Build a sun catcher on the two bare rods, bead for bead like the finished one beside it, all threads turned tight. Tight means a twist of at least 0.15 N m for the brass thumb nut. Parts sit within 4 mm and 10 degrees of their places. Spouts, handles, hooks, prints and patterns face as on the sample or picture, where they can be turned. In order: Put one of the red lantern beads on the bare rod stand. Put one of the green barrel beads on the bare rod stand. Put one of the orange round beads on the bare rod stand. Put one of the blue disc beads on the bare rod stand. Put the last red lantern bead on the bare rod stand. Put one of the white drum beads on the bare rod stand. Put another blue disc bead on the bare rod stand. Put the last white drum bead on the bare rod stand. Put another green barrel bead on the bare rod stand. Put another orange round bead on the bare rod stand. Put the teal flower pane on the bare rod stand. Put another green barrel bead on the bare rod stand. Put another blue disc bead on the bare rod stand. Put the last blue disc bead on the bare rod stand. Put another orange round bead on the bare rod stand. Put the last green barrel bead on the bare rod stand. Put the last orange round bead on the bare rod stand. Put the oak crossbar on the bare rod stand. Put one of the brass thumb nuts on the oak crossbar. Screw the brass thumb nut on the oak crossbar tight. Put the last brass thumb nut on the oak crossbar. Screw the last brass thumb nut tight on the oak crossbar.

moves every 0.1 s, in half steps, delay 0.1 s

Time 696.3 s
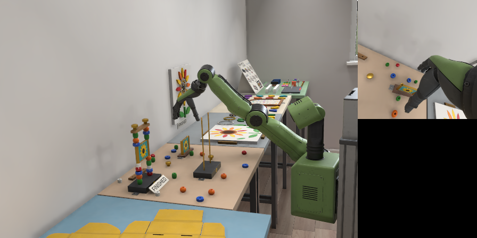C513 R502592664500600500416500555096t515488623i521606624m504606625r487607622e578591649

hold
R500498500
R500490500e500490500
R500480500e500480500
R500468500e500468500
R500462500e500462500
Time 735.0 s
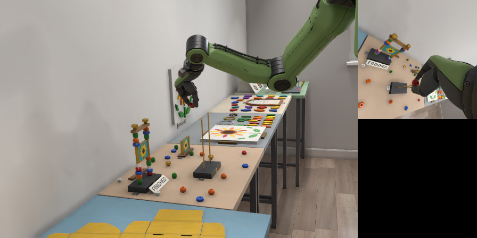C513 R511558575530593522441500581008t515531624i515563626m507544565r490543557e581535554

B500500445
B500500451
R499498498 B500500458
R499498498500498500500 B500500465
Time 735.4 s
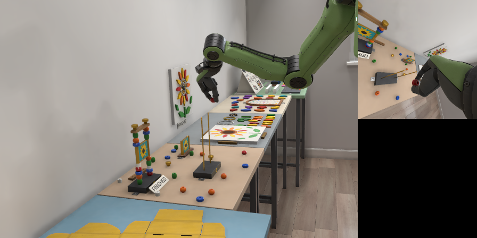C513 R530558591533593518453500588008t515531624i515563626m507544565r490543557e596535559

B500500473
R499500498 B500500480
B500500487
hold
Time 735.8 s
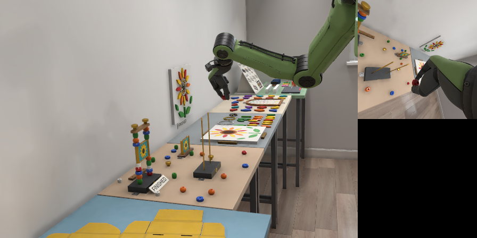C513 R538558597534593516458500591008t515531624i515563626m507544565r490543557e602535561

hold
hold
B500500500
R500506500e500508500
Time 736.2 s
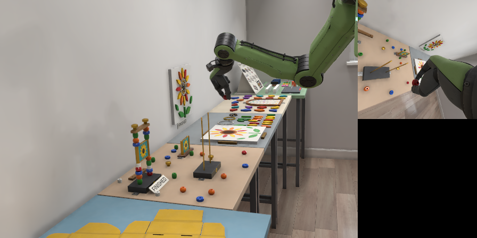C513 R538558597534593516458500591008t515531624i515563626m507544565r490543557e603535561

R500520500e500520500
R500534500e500534500
R500546500e502542499
R499556498e503548498
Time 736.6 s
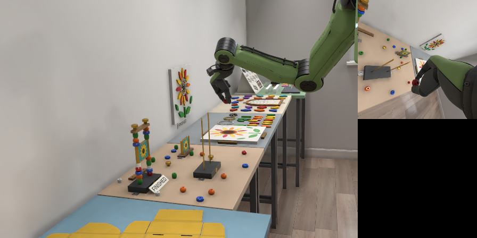C513 R539566597534593516458500591008t515531624i515563626m507544565r490543557e603541561

R499554498e503548498
R499546498e500546500
R500544500e500546500
R500544500e500546500
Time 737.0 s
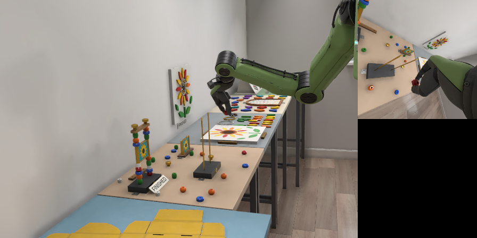C513 R539576597534593516458500591008t515531624i515563626m507544565r490543557e603551561

R500546500e500546500
R499546498e500546500
R499548498e500548500
R499546498e500546500
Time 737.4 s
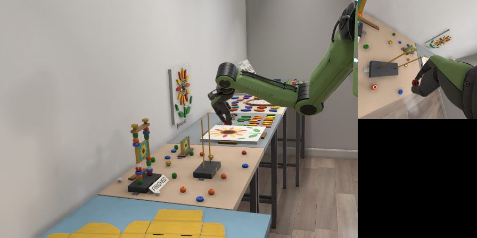C513 R538586597534593516458500591008t515531624i515563626m507544565r490543557e603561561

R500544500e500546500
R500538500e498544501
R500526500e497536502
R499512498
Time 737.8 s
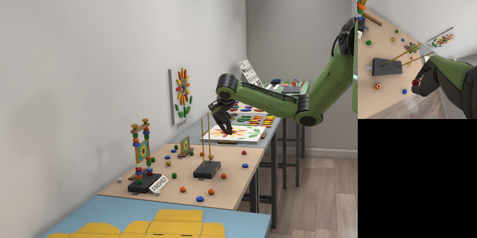C513 R539592597534593516458500591008t515531624i515563626m507544565r490543557e603570561

hold
hold
hold
hold
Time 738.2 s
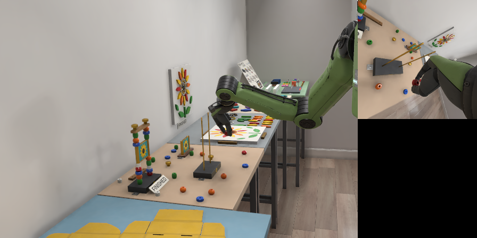C513 R538593597534593516458500591008t515531624i515563626m507544565r490543557e603570561

R491478512499500498500
R482452526497502495500
R470424540496500493500
R464414550495496496500
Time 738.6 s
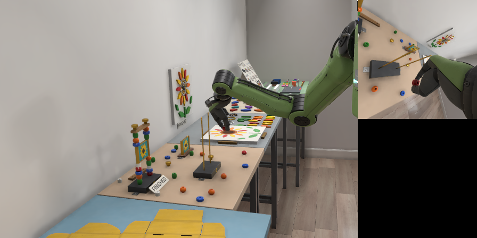C513 R535584601537592514458503591008t515531624i515563626m507544565r490543557e595566563

R460408559500490500500
R457416563502486503500
R458444560503484505500t502509498r500499501
R460476555503486505500t501510498i501491498m500501499r500499500
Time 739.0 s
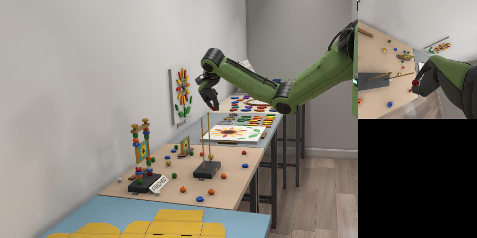C513 R525568615534592517450502587008t516531624i515563626m507544565r490542558e584556566

R473508534502490503500t502511497i502489497r500500499
R489524513t501512496i502488496m500501499
R498522501t501510497i502489497m500500499
R502510499t500507498i501493498
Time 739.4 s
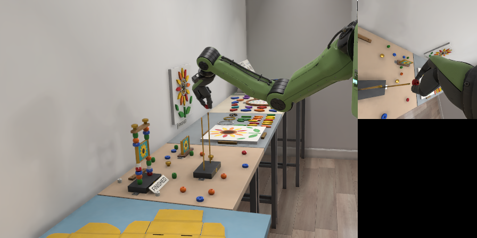C513 R523571618533592519447501585008t516531624i515563626m507545564r490543557e583555566

R501502497501500502500m500500501
Rr500500501
R500500500i501492498
hold
hold
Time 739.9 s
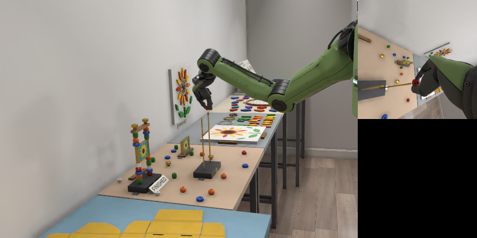C513 R523571618533593520448501585008t516531624i515564626m507545564r490543557e583556566

R500500500500500500500
hold
R502500499
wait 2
R500498500
R500502500
R503510501503500501500
R503518501
R502522499
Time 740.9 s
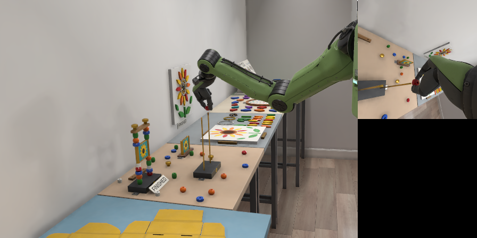C513 R523572618532592520448500585008t516531624i515564626m507545564r490543557e585557566

R500520500499504503500
R500514500497512506500
R501508502495520512500
R501504502493524513500
